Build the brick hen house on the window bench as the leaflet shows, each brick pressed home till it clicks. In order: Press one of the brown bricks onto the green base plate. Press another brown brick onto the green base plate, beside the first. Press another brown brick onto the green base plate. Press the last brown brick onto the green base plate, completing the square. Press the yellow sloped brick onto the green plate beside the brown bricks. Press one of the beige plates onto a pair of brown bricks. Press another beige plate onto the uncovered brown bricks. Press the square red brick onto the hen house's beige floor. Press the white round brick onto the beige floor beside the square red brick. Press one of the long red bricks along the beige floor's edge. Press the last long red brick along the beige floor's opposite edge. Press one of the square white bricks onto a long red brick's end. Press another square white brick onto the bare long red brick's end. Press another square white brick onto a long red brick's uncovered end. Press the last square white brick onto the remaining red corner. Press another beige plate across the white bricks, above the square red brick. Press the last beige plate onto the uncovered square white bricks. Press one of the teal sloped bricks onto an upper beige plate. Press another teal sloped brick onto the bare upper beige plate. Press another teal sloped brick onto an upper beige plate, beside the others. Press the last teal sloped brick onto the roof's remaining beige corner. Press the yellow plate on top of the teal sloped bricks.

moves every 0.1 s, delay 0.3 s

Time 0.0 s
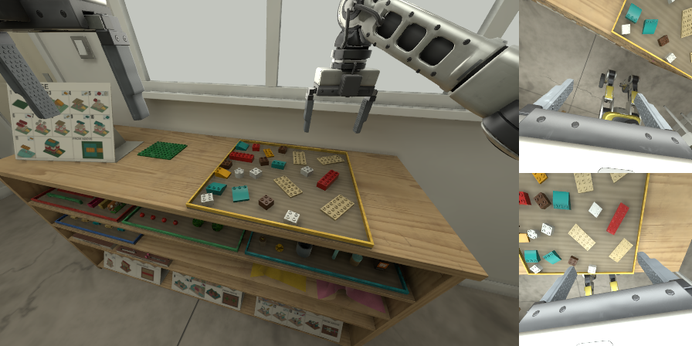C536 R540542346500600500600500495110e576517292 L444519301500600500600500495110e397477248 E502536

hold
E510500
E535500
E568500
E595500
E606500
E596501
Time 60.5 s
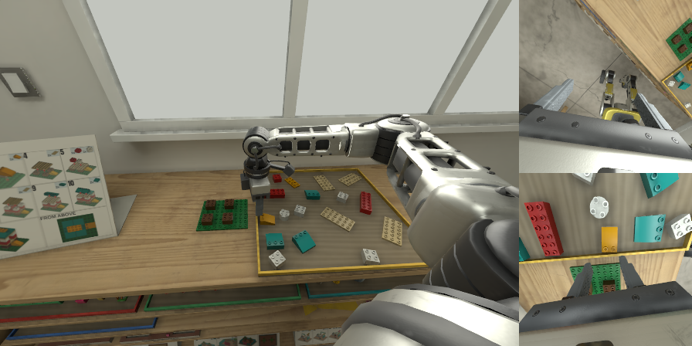C535 R497601340499600500510500401049e568538325 L408518257500600500584500554110e401477186 E467535

R502502500
hold
hold
hold
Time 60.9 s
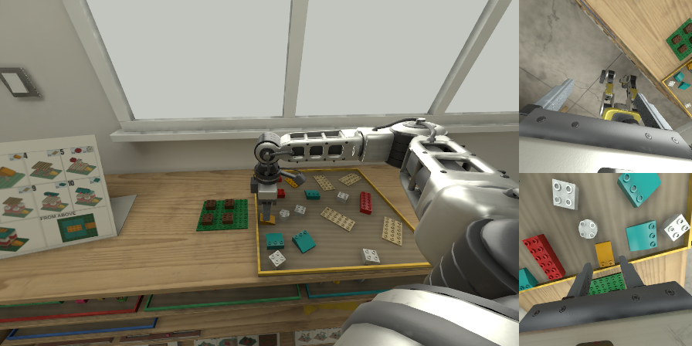C535 R501603339500600500496500400049e571539324 L408519257500600500584500554110e401477186 E467535

R500507500
R500514500
R500516499
R500515500
R500513500
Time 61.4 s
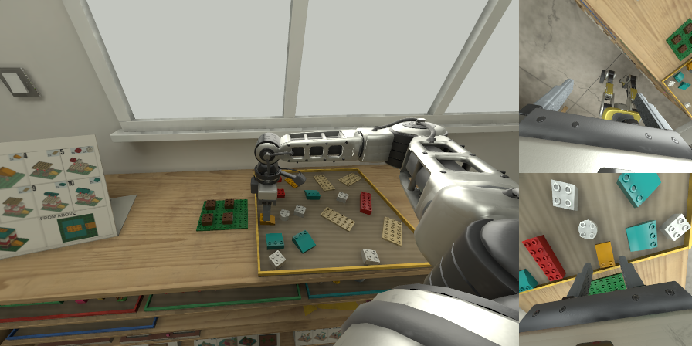C535 R501605339500600500496500400049e571540324 L408519257500600500584500554110e401477186 E467535

R500509500
R500505500
hold
hold
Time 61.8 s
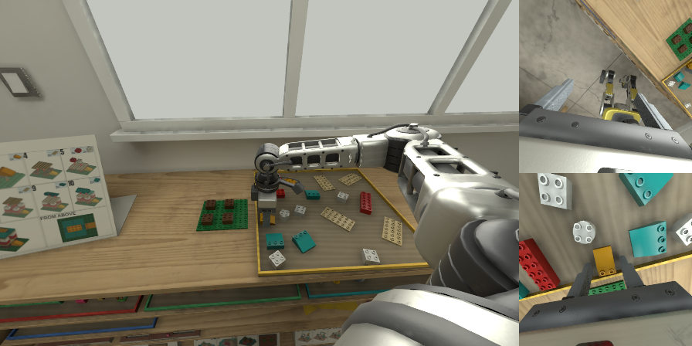C535 R501611339500600500496500400049e570542324 L408519257500600500584500554110e401477186 E467535

R500499500500500500460
R500499500500500500460
R500500500500500500460
R500500500500500500490
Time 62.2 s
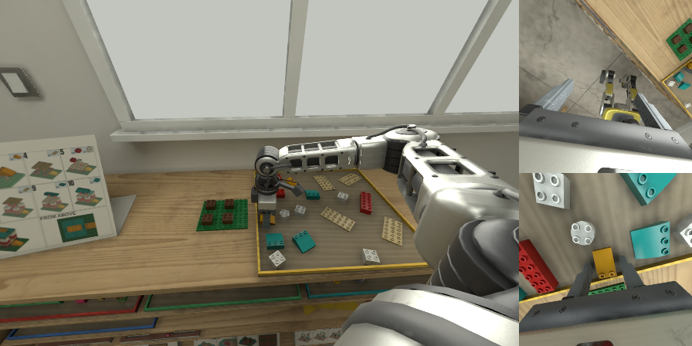C535 R501612339500600500496500400049e570542324 L408519257500600500584500554110e401477186 E467535

R500500500500500500490
R500500500500500500490
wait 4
R500492500
R499483501
R493476503
R485475506500498500500
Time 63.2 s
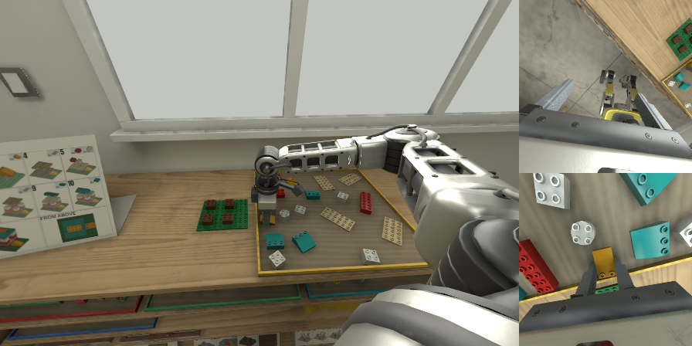C535 R501612338500600500496500400031e571542324 L408519257500600500584500554110e401477186 E467535

R472484511500496500500
R461496515500495500500
R461502516500495500500
R467503513500496500500
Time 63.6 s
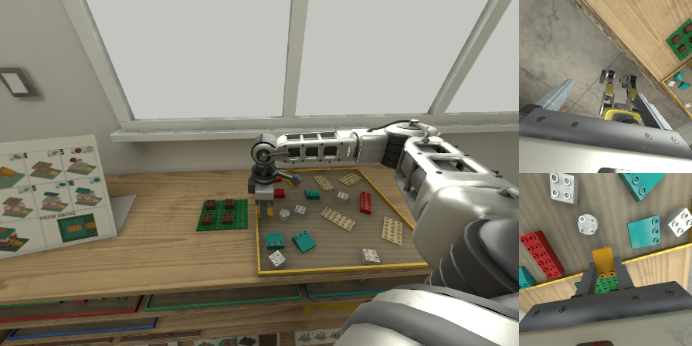C535 R497602341500600500498500400031e565540327 L408519257500600500584500554110e401477186 E467535

R478506508501497500500e478501503
R488508505e489500501
R495507503
R498504501
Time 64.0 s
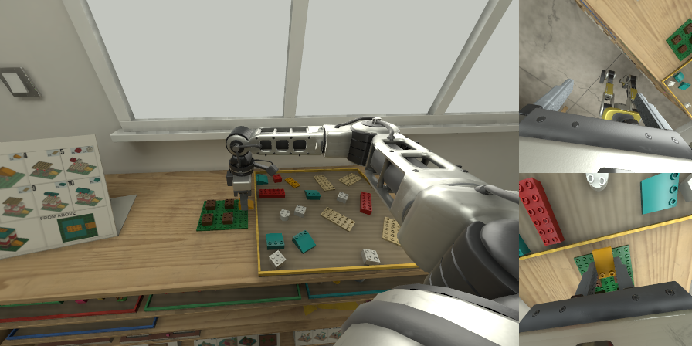C535 R481602347500600499505499400031e550541330 L408519257500600500584500554110e401477186 E467535

R499501501
hold
hold
hold
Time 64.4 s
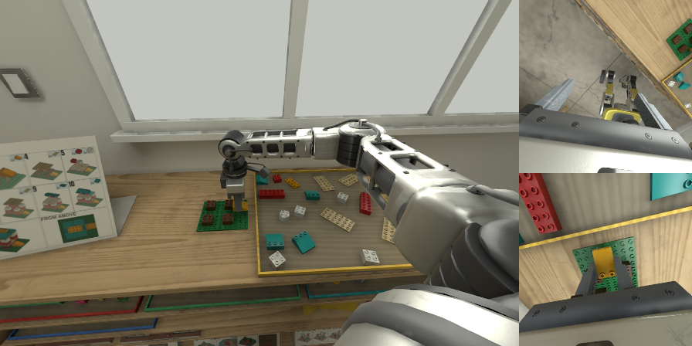C535 R479605348500600500506500400031e548542330 L408519257500600500584500554110e401477186 E467535

hold
R501502500499500501500
R501506500
R501512500
R500515500
R500512500
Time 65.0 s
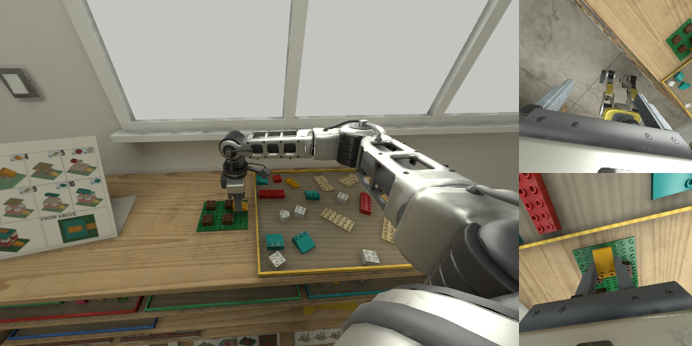C535 R479607348499600499506499400031e549542330 L408519257500600500584500554110e401477186 E467535

R500505500
R500502500
R499502500
R499502501
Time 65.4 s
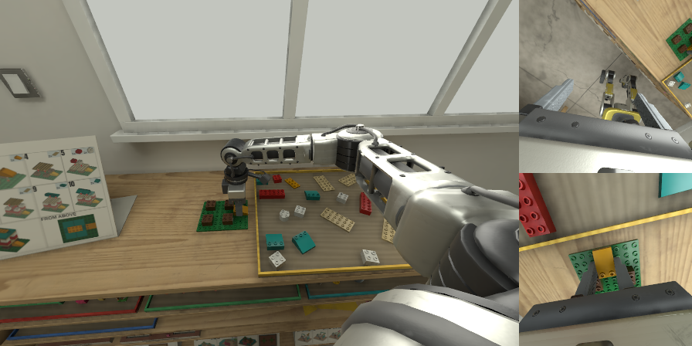C535 R479611348500600499506499400031e548544330 L408519257500600500584500554110e401477186 E467535

R500502501
R500501501
R498501500
R498501499
